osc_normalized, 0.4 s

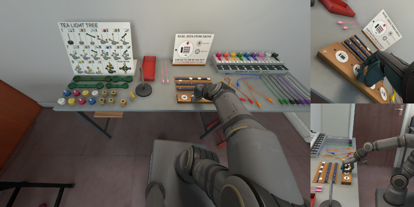R 387 -25 22, 9 0 -100, 99 5 9, 0, tips 15 32 90, 16 44 91, 6 38 53. Base. Camera 10 165 478, 56 5 -83, 9 -100 0

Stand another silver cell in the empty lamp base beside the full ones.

[0.007, 0.002, -0.012, 0.000, 0.000, 0.000, 1.00, 0.000, 0.000, 0.000, 0.000, 0.000, 0.000, 0.000, 0.000, 0.000, 0.000, 0.000, 0.000]
